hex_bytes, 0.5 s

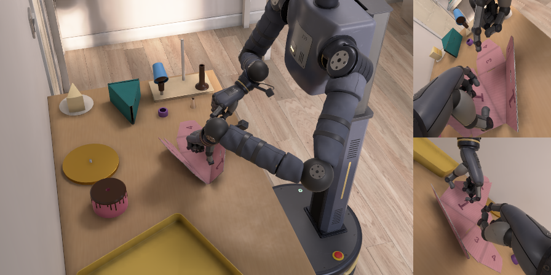R 41 1221 1448, -31 93 -20, -78 -37 -51, 0, tips 32 78 94, 29 109 121, 5 40 64, -10 37 59, -22 37 55. L -11 1241 1302, -4 100 -3, 43 -1 -90, 30, tips 16 -15 107, 16 -78 107, 6 -44 74, -10 -40 66, -22 -39 59. Base. Camera 2167, 0 66 75, 100 0 0

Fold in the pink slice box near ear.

8097F77F87E980B829FFF8008008008008008008008008008008008008008008008536EEAD182D715A44AE5800800800800800800800800800800800800800800800800800800
